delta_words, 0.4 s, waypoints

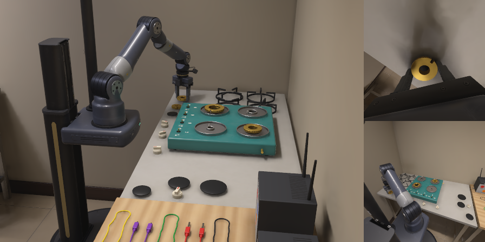R 2 792 2250, 0 100 0, 78 0 -62, 63. Base. Camera 1650, 0 38 92, 100 0 0

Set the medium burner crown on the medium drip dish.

R right 5 up 20 near 5 cw 2 close 13
